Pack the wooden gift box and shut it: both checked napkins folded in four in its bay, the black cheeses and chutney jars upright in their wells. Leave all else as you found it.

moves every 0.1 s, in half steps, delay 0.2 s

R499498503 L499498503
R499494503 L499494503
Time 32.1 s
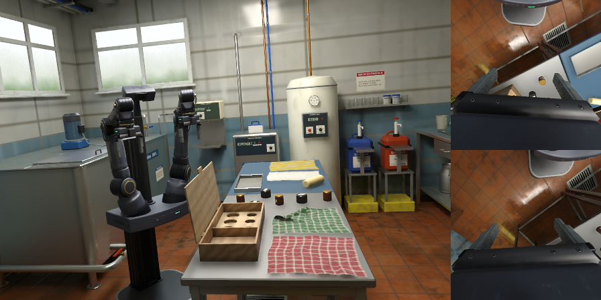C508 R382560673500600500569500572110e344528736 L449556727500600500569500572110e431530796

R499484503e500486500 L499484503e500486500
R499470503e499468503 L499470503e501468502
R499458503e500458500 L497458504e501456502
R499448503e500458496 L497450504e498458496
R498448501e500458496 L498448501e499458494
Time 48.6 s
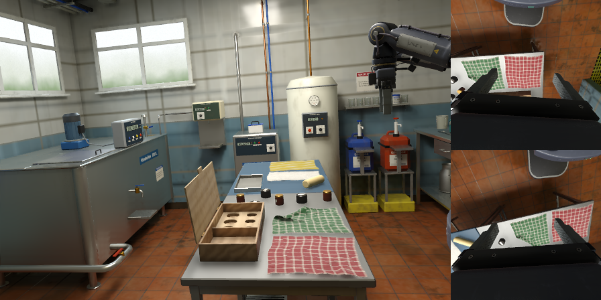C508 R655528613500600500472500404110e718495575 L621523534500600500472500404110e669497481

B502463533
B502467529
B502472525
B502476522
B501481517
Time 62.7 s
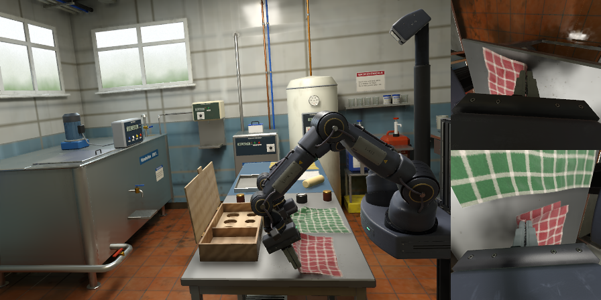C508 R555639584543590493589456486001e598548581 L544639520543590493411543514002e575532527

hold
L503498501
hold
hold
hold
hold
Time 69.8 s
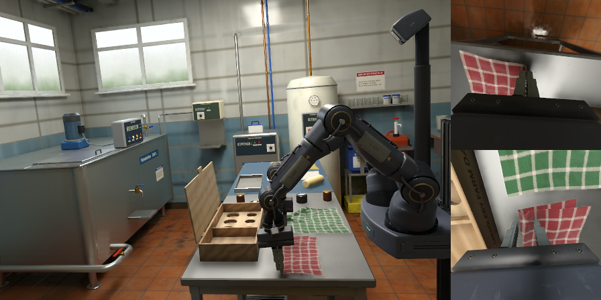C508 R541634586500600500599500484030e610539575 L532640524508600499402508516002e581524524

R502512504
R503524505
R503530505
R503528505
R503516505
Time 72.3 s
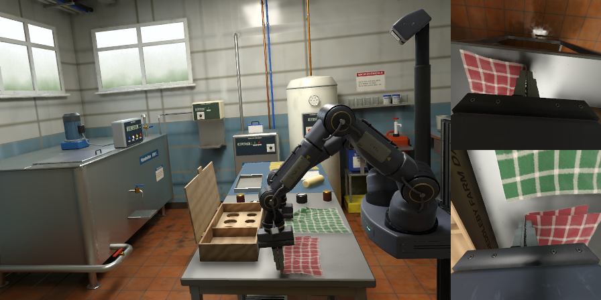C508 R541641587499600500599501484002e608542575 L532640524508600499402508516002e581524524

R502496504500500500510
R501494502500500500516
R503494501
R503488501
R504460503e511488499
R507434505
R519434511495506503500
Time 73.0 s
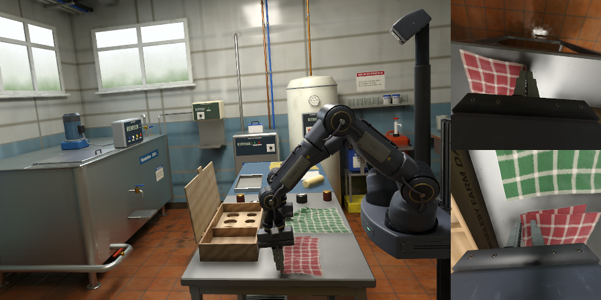C508 R541637587499600500599501484018e609541575 L532640524508600499402508516002e581524524

R531444518489512505500
R548448527482520509500
R560444535478524509503
R567442540476526510500
R567442540477526512504
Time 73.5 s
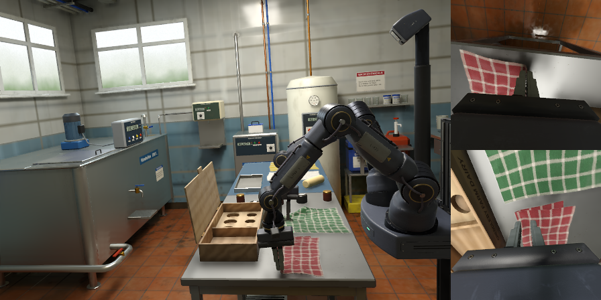C508 R550621593493599488595503471018e620524580 L532640524508600499402508516002e581524524

R567440540477528512500
R566440541477528512505
R566440543474526511500e578440566
R569440543474526511500e586446568
R568440542477526512500e596456570
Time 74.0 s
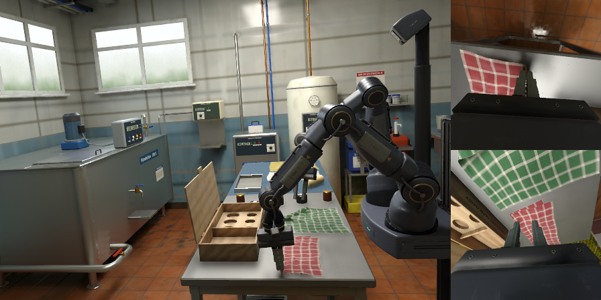C508 R567605603477593470585504447023e640505597 L532640524508600499402508516002e581525524

R563442540479526511500e598466565
R541464524485516505500
R513488509
hold
hold
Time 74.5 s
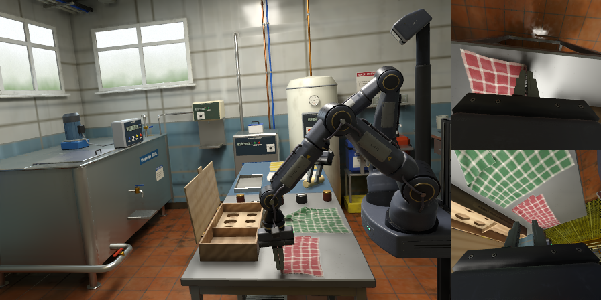C508 R580595611465585461574500433023e658498610 L532640524508600499402508516002e581525524

R503498501
hold
hold
R502496499
R502492499498502501500
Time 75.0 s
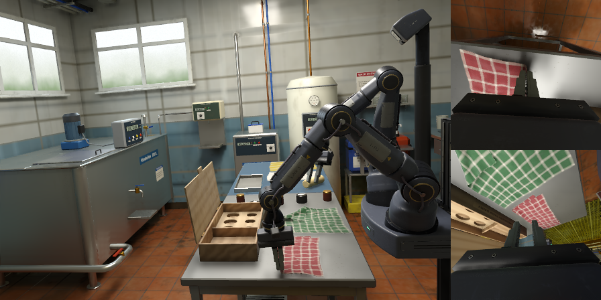C508 R579595611465585461574500433023e658498610 L532640524508600499402508516002e581524524

R502486499496504502500e514498511
R502482499496504502500e519496520
R503476496495506503500e522494522
R503472496494506501500e524494526
R503470496492506502500e525496532
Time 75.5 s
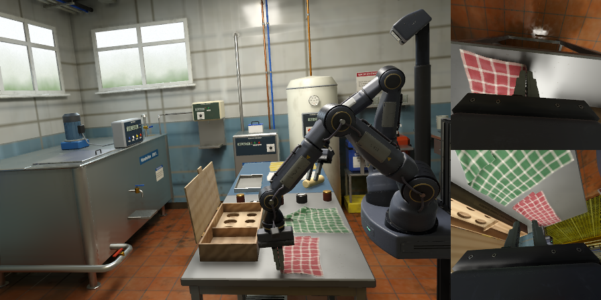C508 R579591610463584460572499431023e662497613 L532640524508600499402508516002e581524524

R502468495491508500500e529496539
R502464495488510499500e530496545
R503464496487510500500e528498551
R503466496486512498500e526498556
R504468496484512495500e522500561
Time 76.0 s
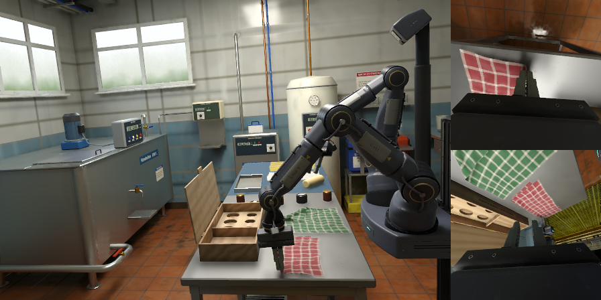C508 R579582609460580455567492426023e670496623 L532640524508600499402508516002e581525524

R504472496483512493500e516502566
R502476495482512491500e509504572
R501480493483514488500e501506573
R499488494484514486500e492508573
R498494492482512482500e482510574
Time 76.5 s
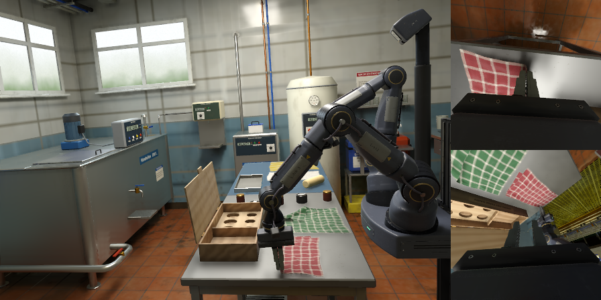C508 R579576608460575448556476421023e674497641 L532640524508600499402508516002e581525524

R496502488484512481500e470512569
R495510485486514478500e461512565
R495518480487512475500
R494526479491512473500
R492536475494514471500e431512537
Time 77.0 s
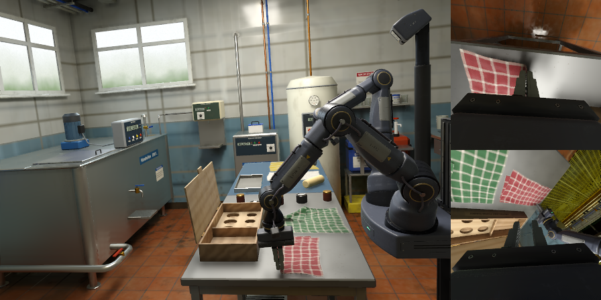C508 R578577604468575442540455420023e665500658 L532640524508600499402508516002e581524524

R494542470497514472500e428510521
R494550462501512470500e420510509
R496558462505512470500e414512499
R499558462511512474500e420508484
R502560463515512477500e423506472
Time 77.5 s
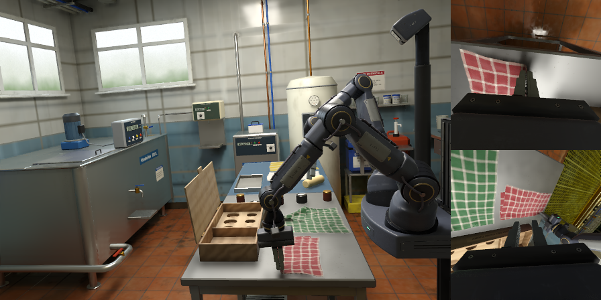C508 R575590596482581444517447417023e645503663 L532640524508600499402508516002e581525524

R504562464516512478500e426506459
R505564466518512482500
R506564468522512486500
R506562472524512490500
R505556475523510493500
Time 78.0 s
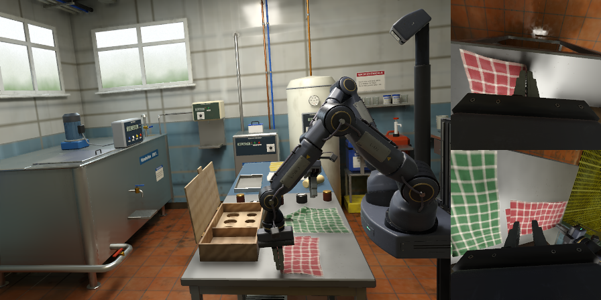C508 R576607587493591460499460408023e626505652 L532640524508600499402508516002e581524524

R505552479523510497500
R503548485522510500500
R502544486521508503500
R499538489521508505500
R500532491519506506500
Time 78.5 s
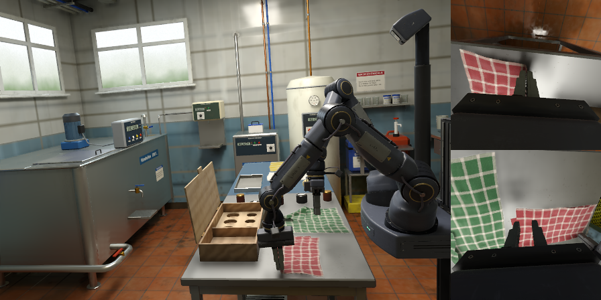C508 R576621581493598481490480403023e617506632 L532640524508600499402508516002e581524524

R499528494517506507500
R497522495515504508500
R497518495513504509500e502508450
R496514496511504508500e502508461
R496510497509502509500e504506464
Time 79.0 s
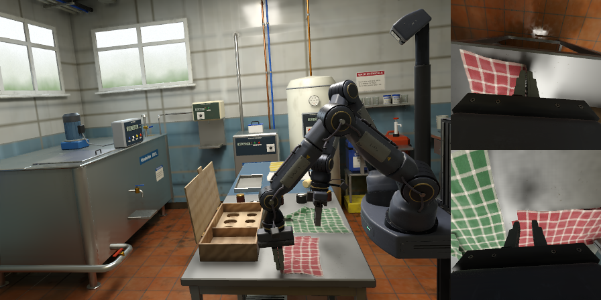C508 R575628579486599497485495401023e617508615 L532640524508600499402508516002e581524524

R497506499508502507500
R500504500
R500502500504500503500
R501502502501500502500
R503500501
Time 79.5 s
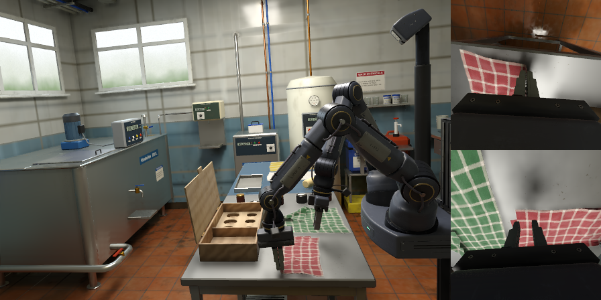C508 R574630578481598503484500401023e618509608 L532640524508600499402508516002e581524524

hold
hold
R495526498502510508507 L505498506500500500506
R487550497503520514500 L507498510
R492550497504516512500 L506498508
R496536500502508508500 L505498506
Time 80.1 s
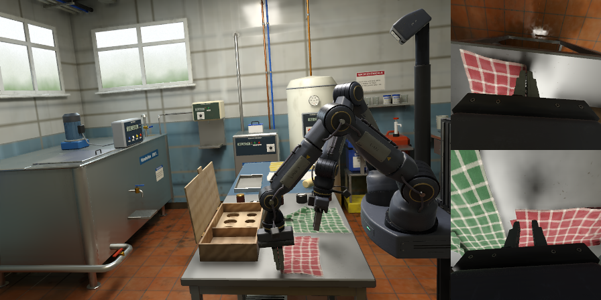C508 R573634578477597505479500402023e619512600 L532640525508600499402508516002e581524525

R499526503 L505498506
R501524502 L505498506e499500512
R503514501 L504498504e498502510
hold
hold
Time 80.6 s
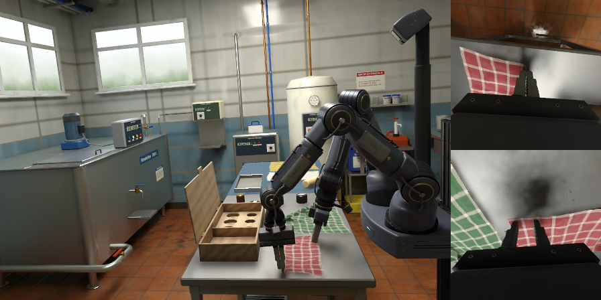C508 R572642578473596507474500404030e619516592 L533640526508600499402508516002e581524526

R504512503499500498496
hold
hold
hold
hold
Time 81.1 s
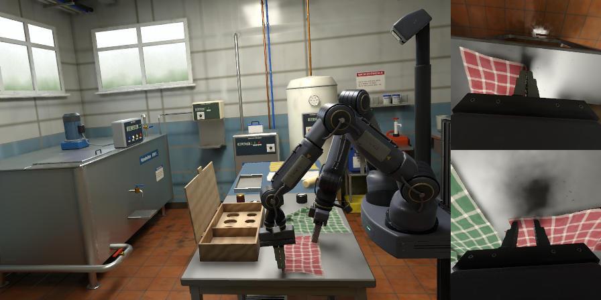C508 R572642578473596507474500404026e618516593 L533640526508600499402508516002e581524526

R504512503500500500496
hold
R504512503500500500496
hold
R504512503501500497496
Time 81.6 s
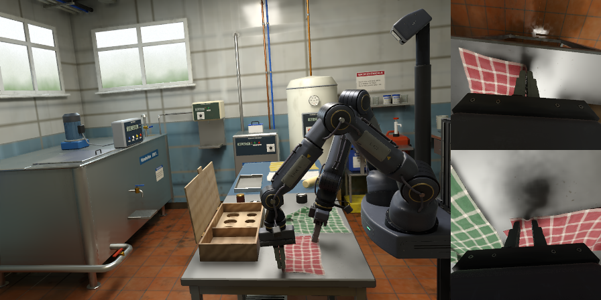C508 R572642577473596507473500404018e619516592 L533640526508600499402508516002e581524526

hold
R504512503500500500496
hold
R504512503500500500497
hold
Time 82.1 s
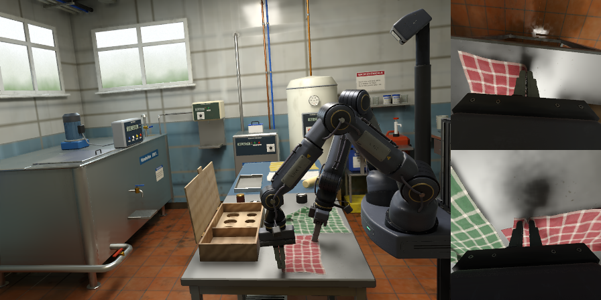C508 R572642577473596507473500404006e619516592 L533640526508600499402508516002e581524526

R504512504501500497497
hold
hold
R504512504500500500500
hold
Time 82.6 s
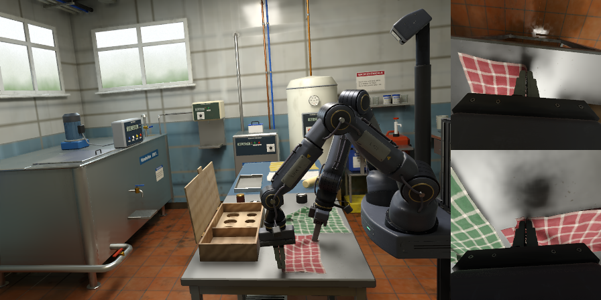C508 R572642577473596507473500404002e618516593 L533640526508600499402508516002e581524526

hold
R499486507501498497500
R494462510500496496500
R483446511499494494500
R478448514499492494500
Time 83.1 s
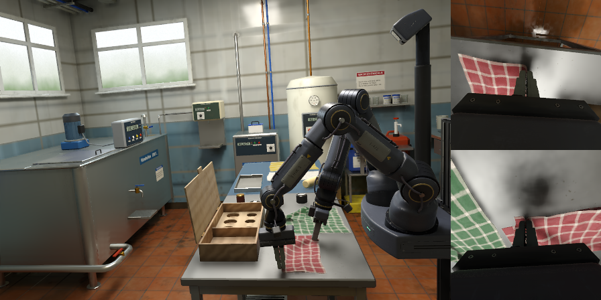C508 R571639578474596507475500403002e618514597 L533641526508600499402508516002e581524526

R466458517498486492500
R459468521497480490500
R454474524498480487500
R459482521499482489500
R481502512
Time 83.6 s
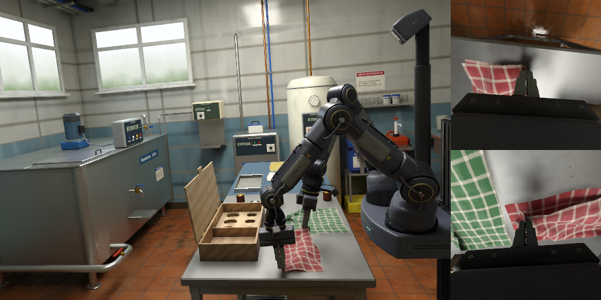C508 R561628582482598503488500401002e611512615 L533640526508600499402508516002e581524526

R505522502499500503500
R522532495501506506500
R524534494501508506500
R522532495500508504500
R520528495499506503500
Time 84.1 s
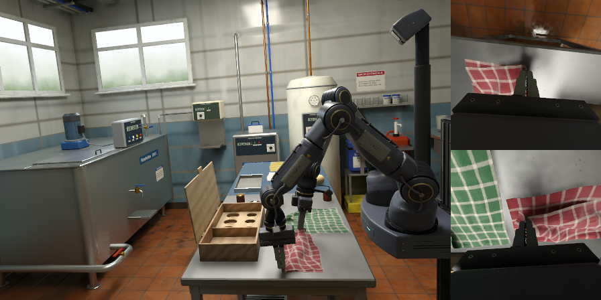C508 R561633583481598502489500401002e609514613 L533640526508600499402508516002e581524526

R520526495501506502500
R518522495
R512514496500502500500
hold
hold
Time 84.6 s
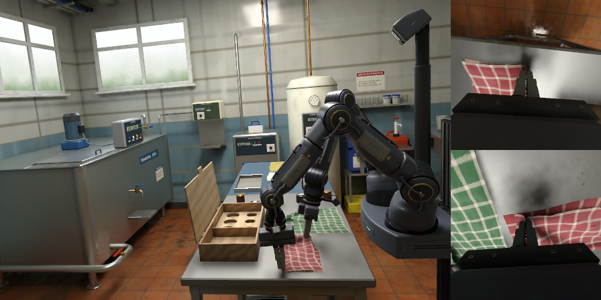C508 R565640581480598504485501401002e610516606 L533640526508600499402508516002e581524526

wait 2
R504498503500500500511 L501496502500500500510
R503498505500500500524 L501494502500500500516
R503496505 L503494501
R503492505 L503488501
R504470503 L503460505
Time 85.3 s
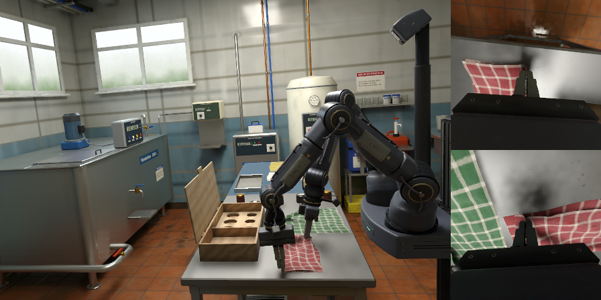C508 R565640582480598504484500401002e610516606 L533640526508600499402508516011e582523526

R505450497498500501511 L501436511500502500500
R510448484 L501444515502514499500
R510462470 L499468521506528499500
R506476459 L498482523508536498500
R506484454 L498482528508538498500
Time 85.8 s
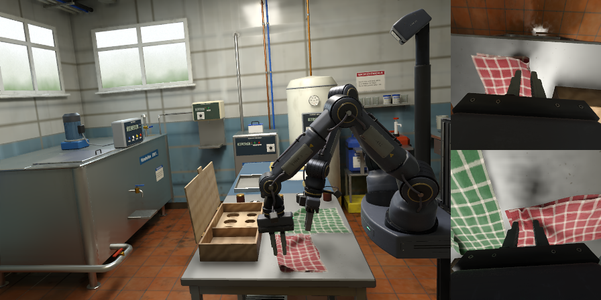C508 R567630579480598503484500401027e615511610 L533629529508600500404508526018e587518525

R507490456 L497482530508538498500
R507490456 L498482532508538498500
R506490454 L501484533508538498500
R507490456500500500503 L501486533509538500500
R507490456 L503488532508538498500
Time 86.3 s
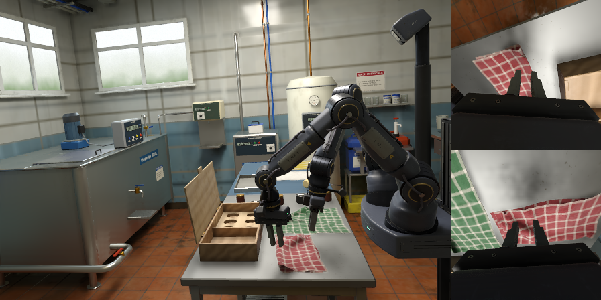C508 R568626565480598503484500401027e617512604 L532624537511599504421506561018e587518523

R507490456e497510481 L505490531506538499503
R507490456 L505494531504540498500
R507492461 L506496529504538498504
R505494475 L507496528503538496500e491506513
L508498525503538496500
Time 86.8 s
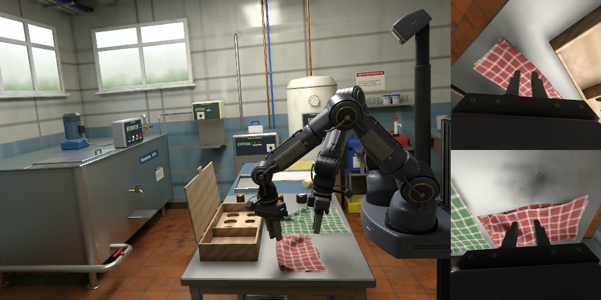C508 R569624555480598503484500401030e617514598 L532623544514599505445504583022e586520523

L508500529504538498500
L508502529502538499504
R503498501 L509502527502538499500
L510502529504538498500
L509502527503538496500
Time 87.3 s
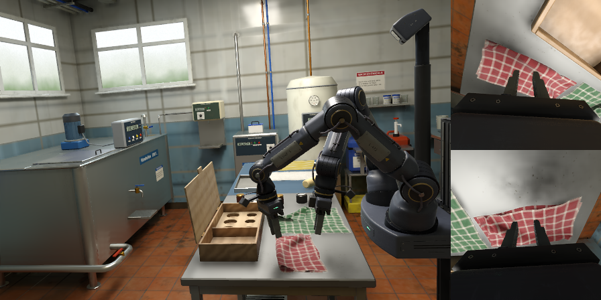C508 R569624554480598503484500401030e617514598 L534623551517598501478503597026e584521526

L508502529503538496504
L508502529502538499500
L509500527502536499500
L506500517502522499500
L504500507502508499500
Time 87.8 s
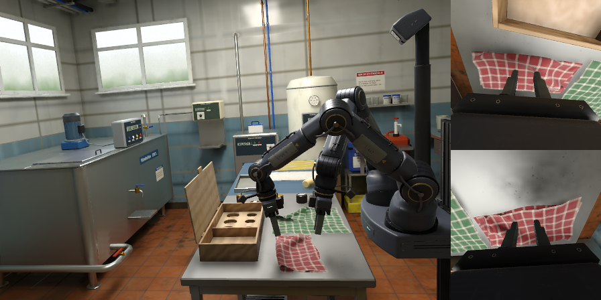C508 R569624554480598503484500401030e617514598 L536624558519598497513501599030e581523528

hold
hold
R494528505502496508500 L505528497500496500500
R486556507502492517500 L511556495500492500500
R484566508502490521500 L512566494500490500500
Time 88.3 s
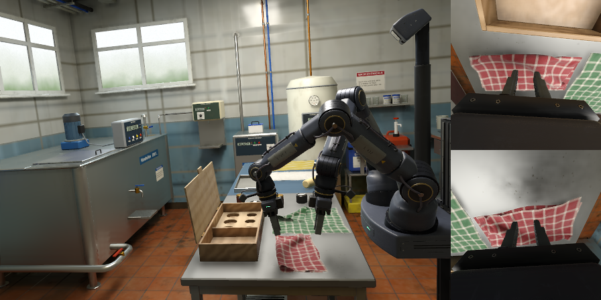C508 R569626554478598503485500401030e617515596 L536626559520598497515500599030e580524528

R488556506503492519500 L511558495498490501500
R494542505502496513500 L507544496e486520512
R497530504 L504530500e489516510
R501524502 L504522503e490514507
R503522501 L503522501e490514503
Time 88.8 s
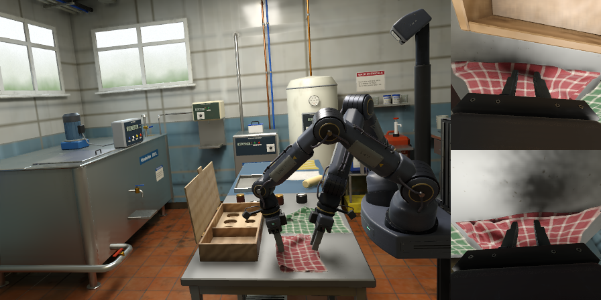C508 R566640555466594503491500400030e619521584 L538640558520598498509500600030e576530530

L503514501e492510502
R504512503 Le495508503
R501512502501500497496 L503512501500500500496
hold
hold
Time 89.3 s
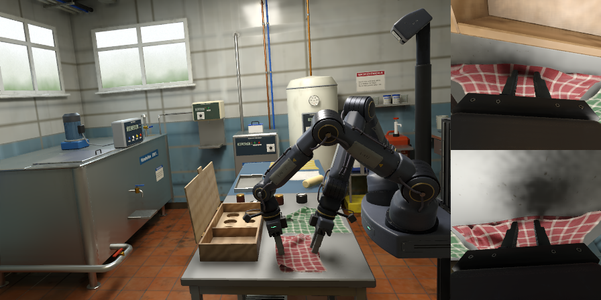C508 R565642555466594503491500400030e619522583 L538642558519598498509500600030e575531530

R504512503500498500500
R504512503500500500496
L504510498499500498496
R502512504501500497496
L504512498499500498496
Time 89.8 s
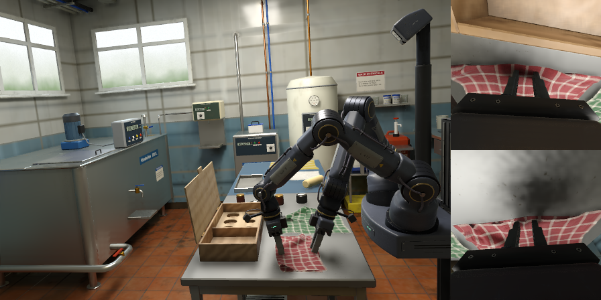C508 R565642555465594503491500400019e619522583 L538642558519598498509500600022e575531530

R502512504500500500496
R502512504500500500500 L504512498500500500496
R504512503502500499496
L504512500499500498496
R504512503501500497497
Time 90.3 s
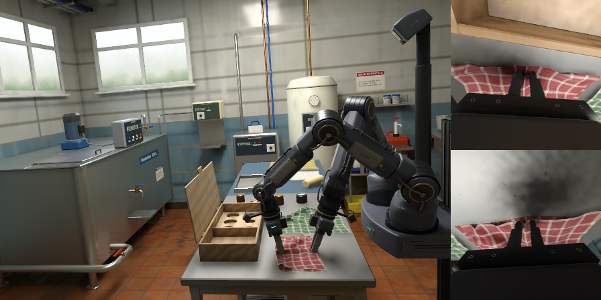C508 R565642555465594503491500400012e619522583 L538642558519598498509500600015e575531530

L504512500499500498497
R502512504499500498497
L504512498500500500497
hold
R504512503502500499500 L504510498499500498497
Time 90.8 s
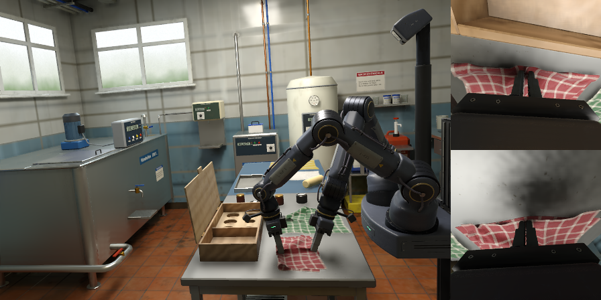C508 R565642555465594502491499400002e619522583 L538642558519598498509500600002e575531530

R504512503502500499497
hold
L504512500500500500506
R502512504502500499506
hold
